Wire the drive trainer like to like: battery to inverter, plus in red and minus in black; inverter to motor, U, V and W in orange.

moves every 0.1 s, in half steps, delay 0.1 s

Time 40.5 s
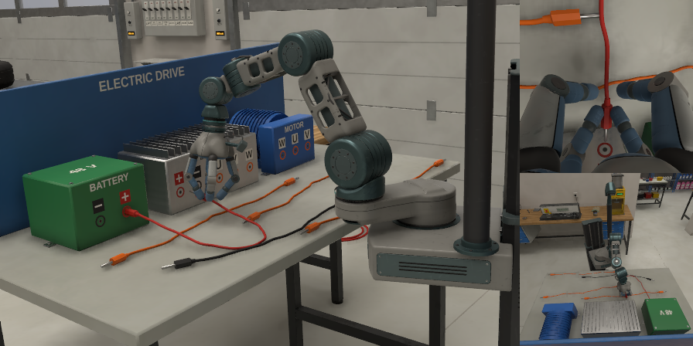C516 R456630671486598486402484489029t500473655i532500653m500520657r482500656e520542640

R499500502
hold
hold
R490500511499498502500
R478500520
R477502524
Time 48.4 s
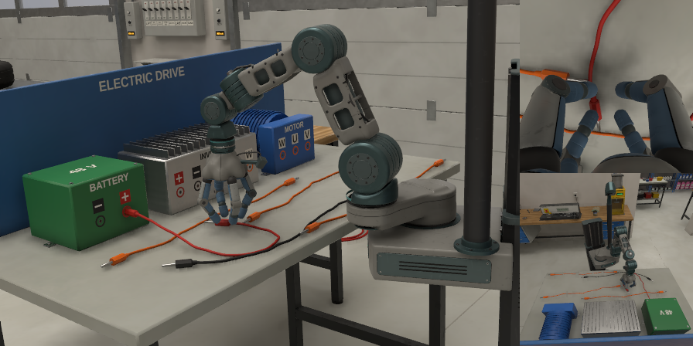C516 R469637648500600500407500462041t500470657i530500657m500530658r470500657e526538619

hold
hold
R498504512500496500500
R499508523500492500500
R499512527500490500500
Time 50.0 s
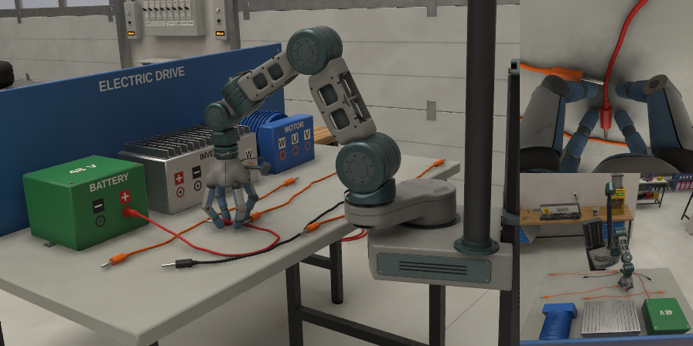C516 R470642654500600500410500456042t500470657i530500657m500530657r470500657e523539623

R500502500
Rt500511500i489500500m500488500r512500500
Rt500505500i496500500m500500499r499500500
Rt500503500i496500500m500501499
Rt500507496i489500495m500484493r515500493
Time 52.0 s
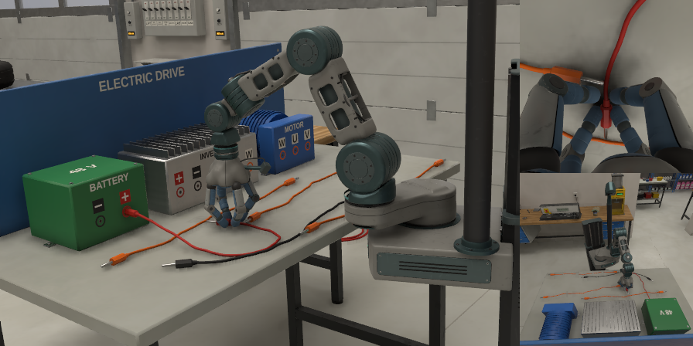C516 R470642654500600500410500456027t500474651i521500653m500519657r480500657e523539623

hold
hold
hold
hold
R499480502499500502500
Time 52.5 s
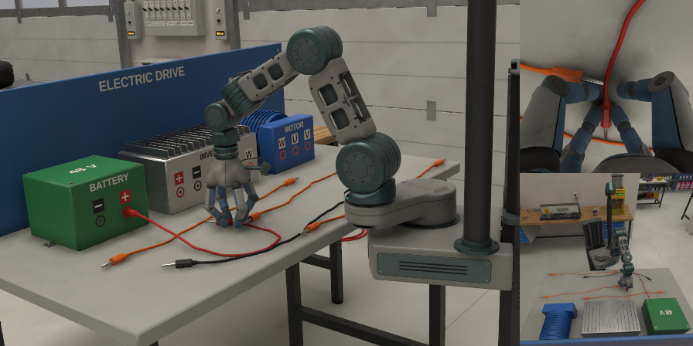C516 R470642654500600500410500456027t500474655i532500653m500519657r480500657e523539623

R496458507499502504500
R489444520496512511500
R482448530492524516500
R475462538490532518500
R470478540487534515500
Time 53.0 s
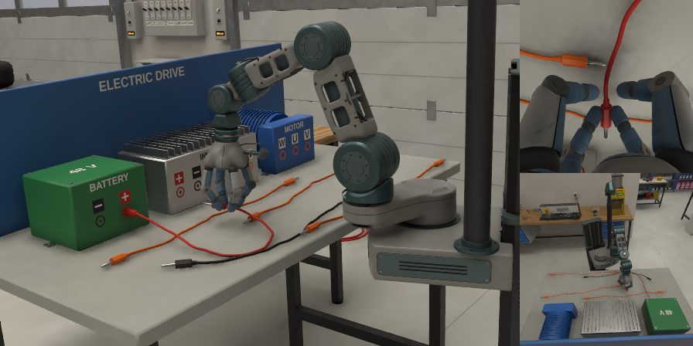C516 R467631658491600497406491466027t500474655i532500653m500519657r480500657e528537624

R463492547482532509500
R458500551480528504500
R459508547485518501500
R465510537491508501500
R479506518497502501500
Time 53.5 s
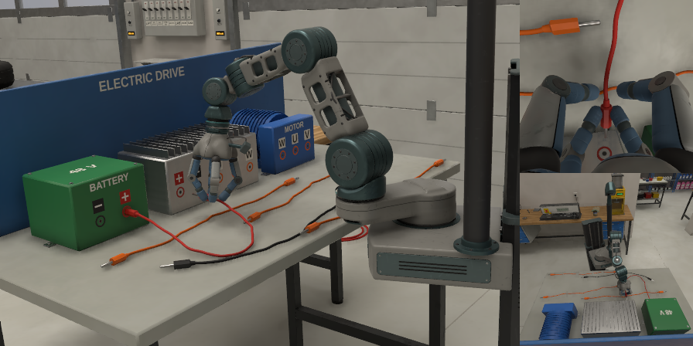C516 R457631669485598487402484491027t500474655i532500653m500519657r480500657e522540637

hold
hold
hold
hold
R487498513
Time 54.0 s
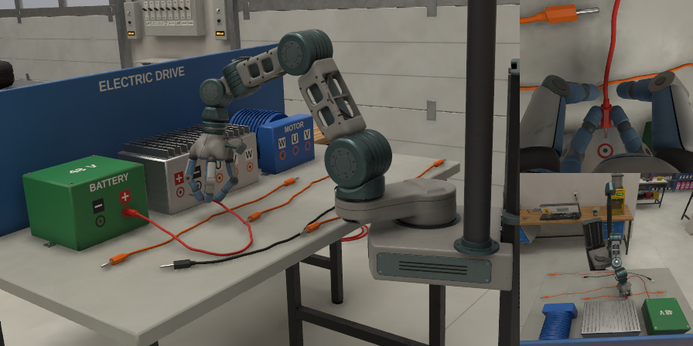C516 R456631671485598486402483491027t500474655i532500653m500519657r480500657e519542641

R476498522
R473500525
R479500518
R483498513
R485500514
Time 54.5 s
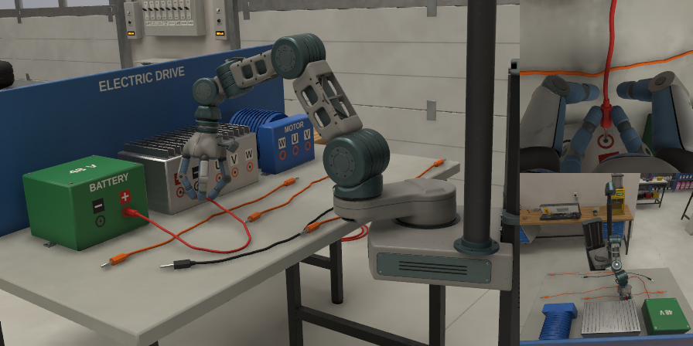C516 R450631675485598486402484491027t500474655i532500653m500519657r480500657e516544645

R485500514
R487500513
R492500506
R497500503500502500500
hold
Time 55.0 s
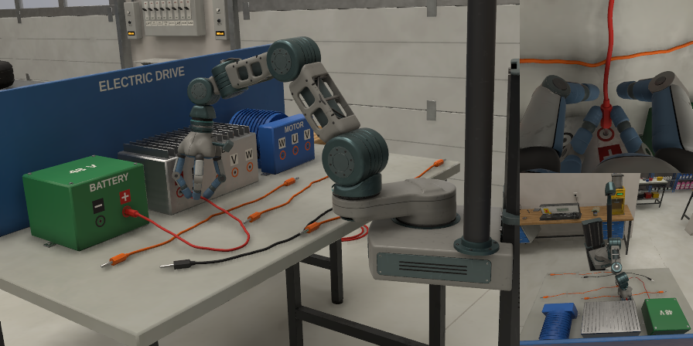C516 R447631677485598486402484491027t500474655i532500653m500519657r480500657e513546648

hold
R500502500507502511500
R497502501515504520500
R497502501520506523500
R495502503522508524500
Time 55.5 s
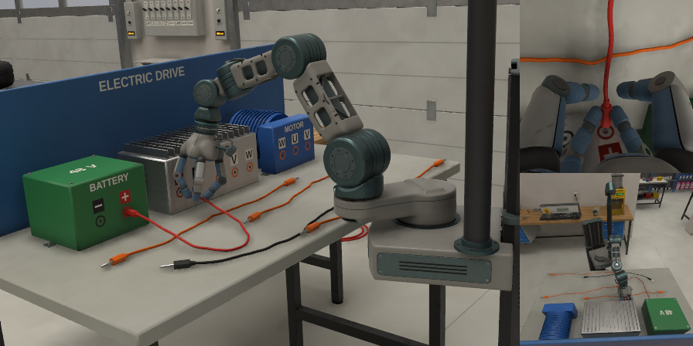C516 R447631678476597493403476492027t500474655i532500653m500519657r480500657e516544645

R492502506521508526500
R491500509521508526500
R485498514518506521500
R482498517515504513500
R482500515508502507500
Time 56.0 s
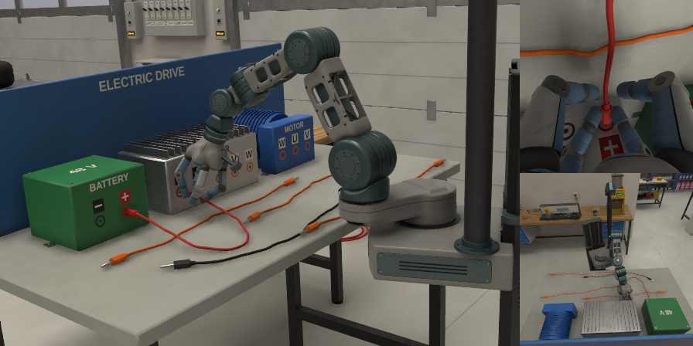C516 R445633679459591509409459493027t500474655i532500653m500519657r480500657e523540635

R476498522
R470496526
R471500524e485514512
R482498517e492512506
hold
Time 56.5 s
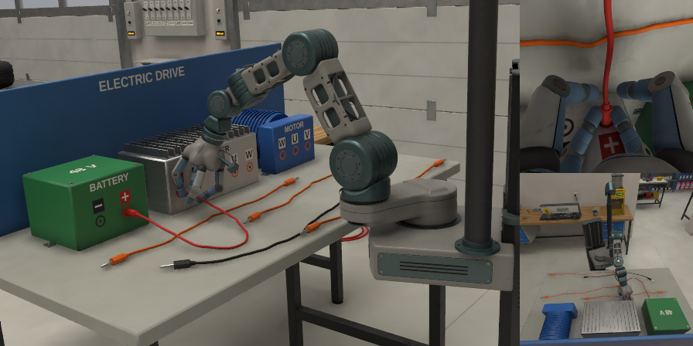C516 R443632681458590510409459492027t500474655i532500653m500519657r481500657e521541635

hold
R492498506
R503498497
R504498495
hold
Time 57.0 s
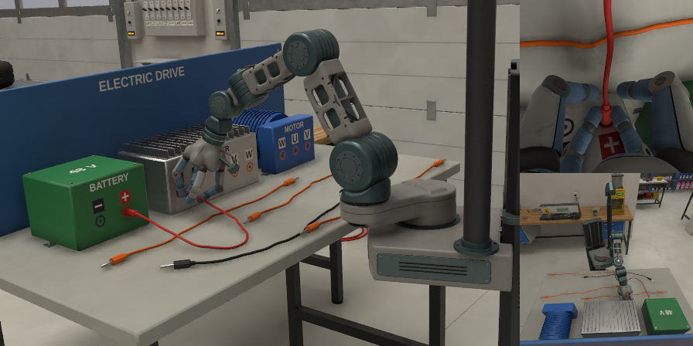C516 R444632680457589511410458492027t500474655i532500653m500519657r480500657e522541634

R503498499
hold
hold
Rm500472483r528500483
Rm500499500r501500500
R503496499t500501500i499500500m500501500r499500500
